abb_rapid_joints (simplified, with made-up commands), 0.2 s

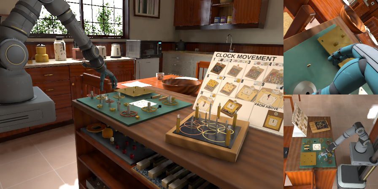R joints -24 26 -8 118 -21 0 28, 502 136 66, 0 0 -100, 98 20 0, 68, tips 13 -1 105, 20 79 106, 5 79 105. Torso joints 594. Base. Camera 5 -846 323, 57 78 -26, 81 -59 1
MoveAbsJ [-24.2,26.4,-8.5,117.6,-21.4,-0.5,27.6], v10, fine, tool0;
g_MoveTo 67.9;
Set_thumb [12.6,-1.2,104.6];
Set_index [19.7,79.1,105.6];
Set_middle [5.2,79.5,105.3];
Set_torso [593.7];
Set_base [0.0,0.0,0.0];

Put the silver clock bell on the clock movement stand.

MoveAbsJ [-32.3,26.5,-16.1,124.3,-18.7,-6.7,27.8], v200, fine, tool0;
g_MoveTo 67.6;
Set_thumb [12.4,-0.8,104.4];
Set_index [20.1,79.3,105.5];
Set_middle [5.2,80.1,105.3];
